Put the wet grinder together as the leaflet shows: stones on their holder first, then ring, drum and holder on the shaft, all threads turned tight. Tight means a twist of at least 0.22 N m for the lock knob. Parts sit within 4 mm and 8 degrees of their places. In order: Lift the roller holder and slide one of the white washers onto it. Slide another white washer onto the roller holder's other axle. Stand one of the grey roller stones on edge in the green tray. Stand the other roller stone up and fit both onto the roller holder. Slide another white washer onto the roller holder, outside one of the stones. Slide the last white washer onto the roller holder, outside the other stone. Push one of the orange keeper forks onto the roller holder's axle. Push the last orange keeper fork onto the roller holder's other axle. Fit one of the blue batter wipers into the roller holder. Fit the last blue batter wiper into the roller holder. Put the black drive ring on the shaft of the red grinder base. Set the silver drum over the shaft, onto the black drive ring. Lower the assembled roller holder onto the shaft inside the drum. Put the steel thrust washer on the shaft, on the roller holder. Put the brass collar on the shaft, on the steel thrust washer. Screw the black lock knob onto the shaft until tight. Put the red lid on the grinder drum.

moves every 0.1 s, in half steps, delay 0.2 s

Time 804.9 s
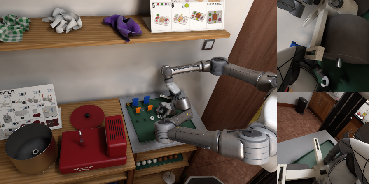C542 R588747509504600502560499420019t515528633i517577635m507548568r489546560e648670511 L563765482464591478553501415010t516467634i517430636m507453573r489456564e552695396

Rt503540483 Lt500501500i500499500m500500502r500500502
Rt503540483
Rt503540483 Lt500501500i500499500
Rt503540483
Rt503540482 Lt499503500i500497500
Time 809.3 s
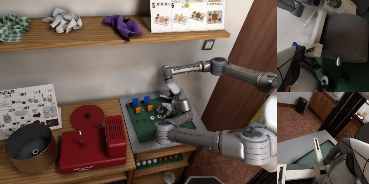C542 R588747509504600502560499420019t515528633i517577635m507548568r489546560e648671511 L563765481462591481551504414010t516466636i517428635m507452577r489456568e552696394

Rt502540483 Lt503472490m500500497r500500497
Rt502540482 Lt503473490m500500497r500499497
Rt502540482 Lt503473491m500500497r500499497
Rt502540482 L500502498t503473491m500500497r500499497
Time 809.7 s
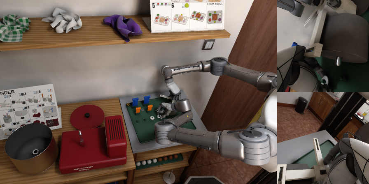C542 R588747509504600502560499420019t515528633i517577635m507548568r489546560e648671511 L563765481462591481551504414010t516466636i517428636m507452573r489456564e552696394

Rt502540483 L500498498t503473491m500500497r500499498
Rt502540482 L503496497t503473491m500500497r500499498
Rt502540483 L503492497t503474491m500499497r500499499
Rt502540483 L503488497t502481494i501515496r500499499
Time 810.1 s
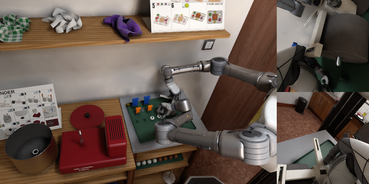C542 R588747509504600502560499420019t515528633i517577635m507548568r489546560e648670511 L563765481462591482551504414009t516465636i517427636m507452569r489455561e552696394

Rt502540483 L501484496t502486496i501510497
Rt502540482 L501484496t501486496i501511497
Rt502540482 L501484496t501487496i502512497
Rt502540482 L501484496t501487496i502513497
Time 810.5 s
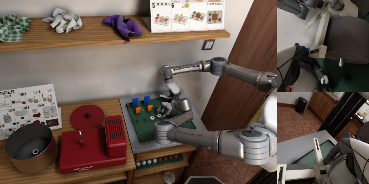C542 R588747509504600502560499420019t515528633i517577635m507548568r489546560e648670512 L563762481462591482551505414010t516464635i516425636m507451567r489454560e551695394

Rt502540483 L501486496t501487497
Rt502540483 L500490498t501487497
Rt502540482 L500492498t501487497
Rt502540482 Lt501487496
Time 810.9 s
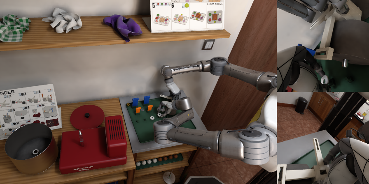C542 R588747509504600502560499420019t515528633i517577635m507548568r489546560e648670512 L563760481462591482551505414010t516464636i516426636m507451567r489454560e550694394

Rt502540482 Lt501487496
Rt502540482 Lt501487496
Rt502540482 Lt501487496
Rt502540482 Lt501487497
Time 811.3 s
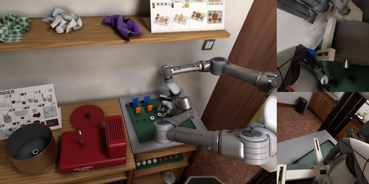C542 R588747509504600502560499420019t515528633i517577635m507548568r489546560e648670512 L563760481462591482551505414010t516464635i516426636m507451567r489454560e550694394

Rt502540482 Lt500487497
Rt502540482 L503494497503498497500t500487497
Rt502540482 L503490497506496493500t500487496
Rt502540483 L507484496512492486500t500487496
Rt502540482 L512476495518488478500t500487496e486504474
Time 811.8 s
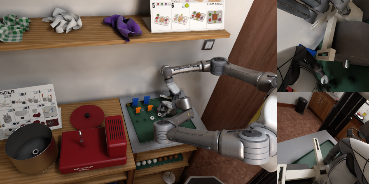C542 R588747509504600502560499420019t515528633i517577635m507548568r489546560e648670512 L563759481464592483553505415010t516464636i516426636m507451567r489454560e550694393

Rt502540482 L516474494524486471500t500487496e484508465
Rt502540482 L518474492529484468500t500487497e486516457
Rt502540482 L520478493531484469500t500486496i502514496
Rt502540482 L521482491531484469500t500484495i502516496
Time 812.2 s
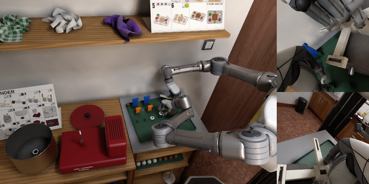C542 R588747509504600502560499420019t515528633i517577635m507548568r489546560e648670512 L566755482481598494561507421010t516464635i516426636m507451567r489454560e547696386

Rt502540482 L521488491533484469500t500482494i502518495
Rt502540482 L521492491533484469500t501480494i503519495
Rt502540482 L519496490535484470500t501478493i503521494
Rt502540482 L519498490535484470500t501476492i503523493e519548441
